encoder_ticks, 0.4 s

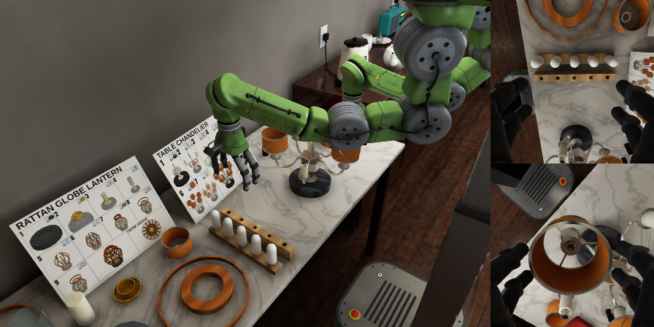R joints -42 -34 66 85 115 154 112, 318 17 257, 1 1 -100, 70 71 2, 99, tips 19 -58 147, 18 57 147, -18 57 147, -18 -57 147. L joints 35 -8 79 45 115 154 -103, 441 449 327, 0 0 -100, 100 -5 0, 100, tips 18 58 147, 18 -58 147, -18 -58 147, -18 58 147. Torso joints 843. Base. Camera -121 986 923, 56 -58 -58, -76 -65 -8
1569,1657,2795,3016,3355,3800,3317,99,19,-58,147,18,57,147,-18,57,147,-18,-57,147,2446,1954,2944,2560,3353,3804,874,100,18,58,147,18,-58,147,-18,-58,147,-18,58,147,843,0,0,2048

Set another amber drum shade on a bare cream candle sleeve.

1623,1557,2986,2912,3381,3771,3288,101,19,-58,147,18,58,147,-18,58,147,-18,-58,147,2445,1955,2931,2569,3358,3797,880,101,18,58,147,18,-58,146,-18,-58,147,-18,58,146,847,0,0,2048
